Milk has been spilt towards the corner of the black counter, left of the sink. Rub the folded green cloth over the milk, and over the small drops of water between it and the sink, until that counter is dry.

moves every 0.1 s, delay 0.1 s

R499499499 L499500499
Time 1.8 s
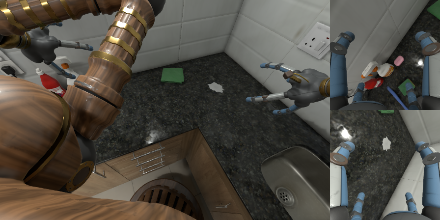C554 R618605353483573566591486539195t500390679i609500679m500609679r391500679e657619230 L392581389502566575599491505195t500610679i610500679m500390679r390500679e488527366

R499497499 L499498499
R499492499e500493501 L499492499e503494499
R499485499e499486501 L499485499e503486500
R499478499e499480501 L499479498e503481500
R499474499e501476503 L499475498e503479499
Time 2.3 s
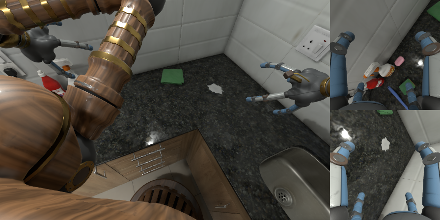C554 R618605353483573566591486539195t500390679i609500679m500609679r391500679e657620230 L392581389502566575599491505195t500610679i610500679m500390679r390500679e488528365

R499473499e502475504 L499474499e504479498
R500476499e501478503 L499477500e503481499
R500479499e500480501 L499479500e503482500
R499480499e499481501 L499480499e503481500
R499480499e499481501 L499481498e503481500
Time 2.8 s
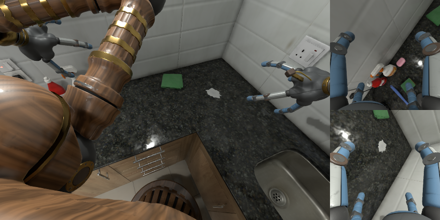C554 R618604353483573566591486539195t500390679i609500679m500609679r391500679e658619230 L392579390502566575599491505195t500610679i610500679m500390679r390500679e489527365

R499479499e500480501 L499480498e503481500
R499479499e500480501 L499479499e503482500
R499479499e500480501 L499479499e503482500
R499480499e499480501 L499480499e503481500
R499483499e498482500 L499483499e503482500
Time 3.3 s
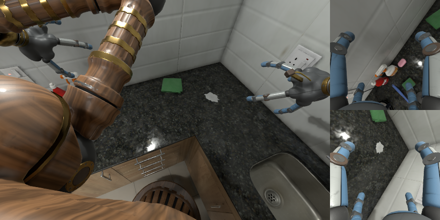C554 R618604353483573566591486539195t500390679i609500679m500609679r391500679e658619230 L392579389502566575599491505195t500610679i610500679m500390679r390500679e488527365

R499489499e498488499 L499489499e502488500
R499495499
hold
hold
hold
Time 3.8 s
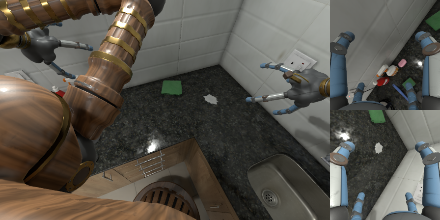C554 R618605353483573566591486539195t500390679i609500679m500609679r391500679e657619230 L392581389502566575599491505195t500610679i610500679m500390679r390500679e488527366

hold
R496501502500501501500t500504500i496500500m500496500r504500500
R491505506500502502500t500509500i491500500m500491500r509500500
R483511511499503503500t500512500i488500500m500488500r512500500 L499500499
R477516517499504504500t500510500i489500500m500489500r511500500
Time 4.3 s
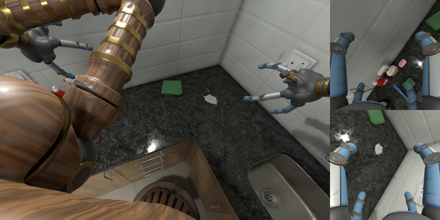C554 R615607355483573566592488537186t500397679i603500679m500603679r397500679e656620231 L392581389502566575599491505195t500610679i610500679m500390679r390500679e488527366

R470521523499505506500t500507500i489500500m500489500r511500500e486514522
R465524526499506508500t500505500i489500500m500489500r511500500e483516525
R463526527499507508500t500505500i489500500m500489500r511500500e480518527
R462526528499507507500t500506500i489500500m500489500r511500500e478518527
R463525528499507507500t500507500i489500500m500489500r511500500e477517527
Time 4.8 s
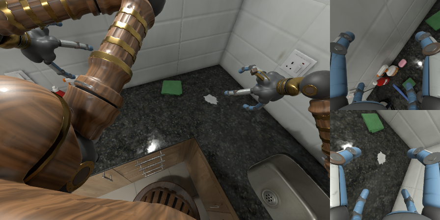C554 R598620369480573566596501527158t500409679i586500679m500586679r414500679e649628243 L392581389502566575599491505195t500610679i610500679m500390679r390500679e488527365

R463525529499506508500t500508500i489500500m500489500r511500500e476517525
R464525529500506508500t500509500i489500500m500489500r511500500e475516525
R464526529500506507500t500509500i489500500m500489500r511500500e474515524
R464526529499506507500t500509500i488500500m500488500r512500500e474513524
R464524530499506507500t500509500i488500500m500488500r512500500e474511524
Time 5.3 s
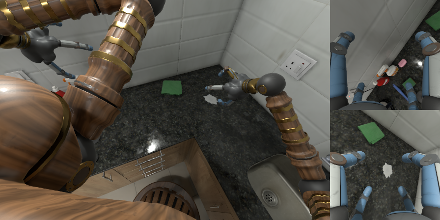C554 R578635386478571566598516515129t500421679i570500679m500570679r430500679e636636257 L392581389502566575599491505195t500610679i610500679m500390679r390500679e488527365

R464524530500506507500t500509500i488500500m500488500r512500500e474510523
R464524530500506507500t500511500i488500500m500488500r512500500e474509522
R465524531500506507500t500512500i487500500m500487500r513500500e473507522
R466524531500505507500t500512500i487500500m500487500r513500500e473505522
R466524531500505507500t500512500i487500500m500487500r513500500e474503522
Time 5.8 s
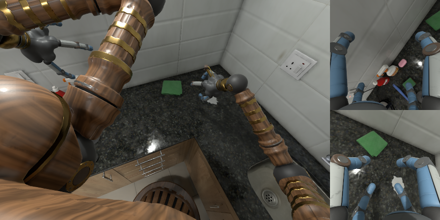C554 R558649403476570567596529504095t500438679i552500679m500552679r448500679e622641270 L392581389502566575599491505195t500610679i610500679m500390679r390500679e489527365

R467523532500505507500t500513500i487500500m500487500r513500500e473501523
R467522533501505507500t500513499i489500499m500489499r511500499e473499524
R467522533501505506500t500513499i494500499m500494499r506500499e473497524
R467521534501504506500t500513500i496500500m500496500r504500500e472495525
R467521534501504506500t500502500i496500499m500496499r504500499e470493526
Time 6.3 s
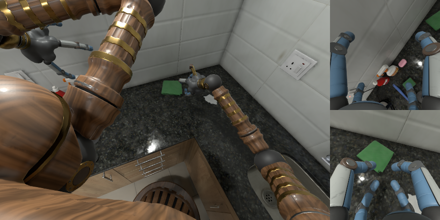C554 R539663422473568568591541495060t500457679i537500679m500537679r463500679e608641283 L392581389502566575599491505195t500610679i610500679m500390679r390500679e489527365

R468520535501504506500t500507497i483500494m500483494r516500494e469491526
R468520535501503505500t500503500i499500500m500499500r501500500e468488527
R469519536501503505500t500508498i493500497m500493497r507500497e466485528
R470518536501503505500t500514495i486500493m500486493r514500493e463481529
R471516537502503504500t500500501i506500502m500506502r495500502e459478529
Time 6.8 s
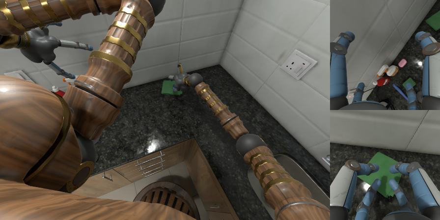C554 R521675442470566569586550490042t500466677i528500676m500528676r472500676e591635298 L392581389502566575599491505195t500610679i610500679m500390679r390500679e489527365

R472515536502502504500e455474529
R475513532502502503500i514500506m500514506r486500506e454472527
R481510527502502502500e454471523
R487506519502501502500
R492501512
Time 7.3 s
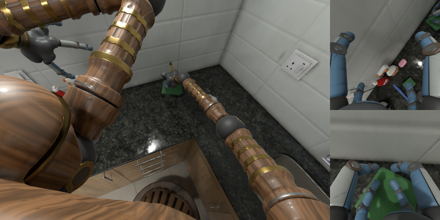C554 R508683460469563571583555488049t500465679i534500679m500534679r466500679e568621312 L392581389502566575599491505195t500610679i610500679m500390679r390500679e489527364

R498498505
R500498500
hold
hold
hold
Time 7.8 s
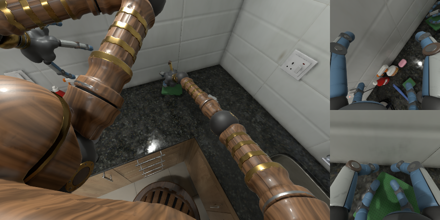C554 R506684463468562572583555488050t500465679i534500679m500534679r465500679e561617315 L392581389502566575599491505195t500610679i610500679m500390679r390500679e489527365

hold
R501497496
R501496495
R501496494
hold
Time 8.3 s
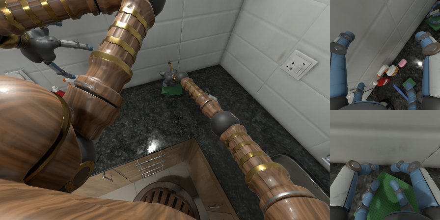C554 R506683463469562572583555489050t500465679i534500679m500534679r465500679e562617315 L392581389502566575599491505195t500610679i610500679m500390679r390500679e489527365

hold
hold
R501497495
R502496492
R505496487
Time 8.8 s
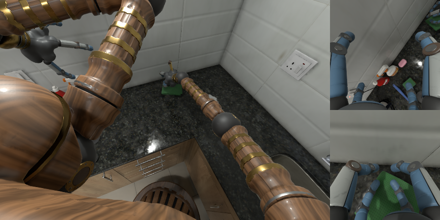C554 R507683462469562572583555488050t500465679i534500679m500534679r465500679e563618314 L392581389502566575599491505195t500610679i610500679m500390679r390500679e489527365

R505496483
R506497482
R505500483
R504502487
R502501492
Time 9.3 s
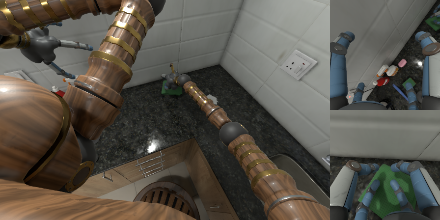C554 R509682454469562572583555488050t500465679i534500679m500534679r465500679e573627308 L392581389502566575599491505195t500610679i610500679m500390679r390500679e489527365

hold
hold
hold
hold
R501499498
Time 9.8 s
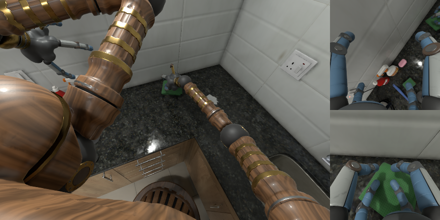C554 R509683453469562572583555488050t500465679i534500679m500534679r465500679e574629307 L392581389502566575599491505195t500610679i610500679m500390679r390500679e489527365

hold
R501500499
hold
hold
R500498498
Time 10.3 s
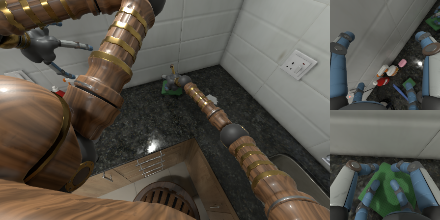C554 R510684453469562572583555488050t500465679i534500679m500534679r465500679e574629307 L392581389502566575599491505195t500610679i610500679m500390679r390500679e489527365

R500499498
R499504497
R498509496
R497512496
R497512497
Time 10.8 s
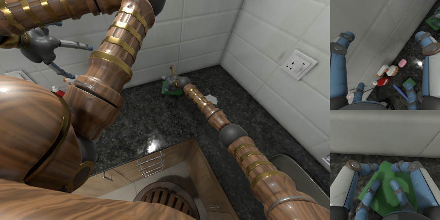C554 R509686453469562572583555489050t500465679i534500679m500534679r466500679e573629306 L392581389502566575599491505195t500610679i610500679m500390679r390500679e489527365

R498511497
R499511497m497503501
R499511498m495504501r494504502
R499512498m494505502r492505503
R499513498m493507502r491506503
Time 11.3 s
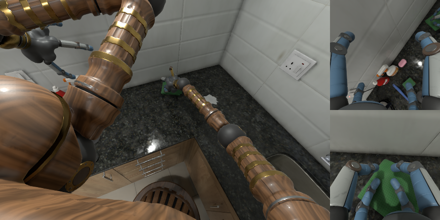C554 R508688453469562572583555488046t500465679i534500679m505531677r471496677e571629308 L392581389502566575599491505195t500610679i610500679m500390679r390500679e489527366

R501513498r489507504
R509513496m492509503r488508504 L501499500
R519513493m491510503r487509504
R535513489m490512504r486510504
R548514485501501500500m489513504r486511504 L502498498
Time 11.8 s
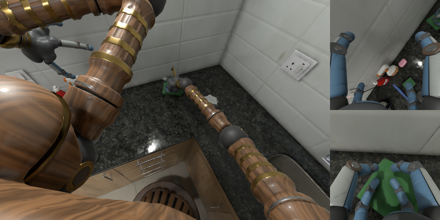C554 R513688452469562572583555488044t500465679i534500679m504529677r470494677e574631306 L392581390502566575599491505195t500610679i610500679m500390679r390500679e490527365

R555515483501502500500m488515505r486511504 L503498498
R556515483m489516505r486512504
R555515483500502500500m489517505r486513504 L501500500
R554516484500502500500m489519505r486514504 L499500500
R553515484501502500500m489520505r487515503
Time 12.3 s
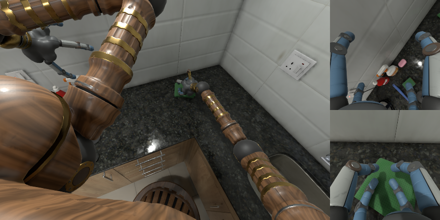C554 R540688445471562573582556486044t500465679i534500679m501528677r466493679e589640295 L392581390503566575599491505195t500610679i610500679m500390679r390500679e490527366

R554515483501503500500m489521505r487516503
R554515483500504500500m490522505r487516503
R555515483500504500500m490523505r487517503
R555515485500504499500m490524505r487518503 L502499500
R554515486500505499500m490524505r487519503
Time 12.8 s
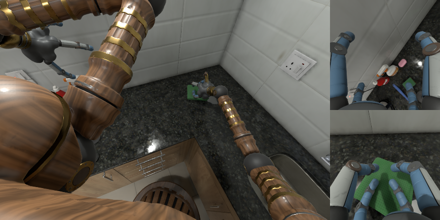C554 R569687438475562575581556481045t500465679i534500679m500530678r465495679e599647283 L392581390503566575599491505195t500610679i610500679m500390679r390500679e490527366

R554515486500506500500m491524504r487520502
R554515486500506500500m491524504r487520502
R554515485500506499500m491524505
R551515480500505499500m491524505r486517503
R541515470500501500500m492523505
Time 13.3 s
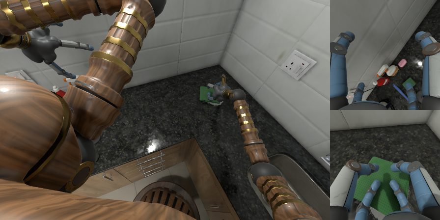C554 R597687431484562577578556472049t500465679i534500679m499534678r467502678e605650274 L392581390503566575599491505195t500610679i610500679m500390679r390500679e490527366

R527515461500496500500
R506515456500490500500r484513504
R485515457499486500500m492523505
R466514470499486500500m490521505r481511505
R456514489499489500500m488519505r479510505
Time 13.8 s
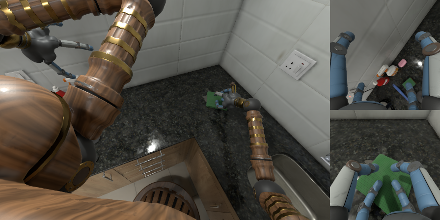C554 R601686412474562574582555483054t500465679i534500679m504539679r470506677e606658259 L392581390502566575599491505195t500610679i610500679m500390679r390500679e489527366

R456515511499495501500m486516504r478509505
R463515529500501502500m485513504r477504506 L501500501
R481515540500507502500m484512504r476502506 L500500501
R501515542500511502500m485511504r476502506
R521514532501512502500m487512504
